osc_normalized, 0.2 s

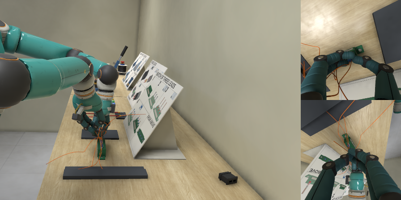R 442 -88 123, 20 48 -86, -92 39 0, 0, tips 0 -2 146, 12 1 147, -12 3 147. L 470 35 42, -7 -2 -100, 45 89 -5, 0, tips 0 11 130, 12 0 128, -12 -12 132. Base. Camera 421 -1019 435, 21 95 -22, 98 -19 9

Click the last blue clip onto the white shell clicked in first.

[0.000, 0.000, 0.000, 0.000, 0.000, 0.000, 1.00, 0.000, 0.000, 0.000, 0.000, 0.000, 0.000, 0.000, 0.000, 0.000, 0.000, 0.000, -0.012, 0.000, 0.000, 0.000, 1.00, 0.000, 0.000, 0.000, 0.000, 0.000, 0.000, 0.000, 0.000, 0.000, 0.000, 0.000, 0.000]
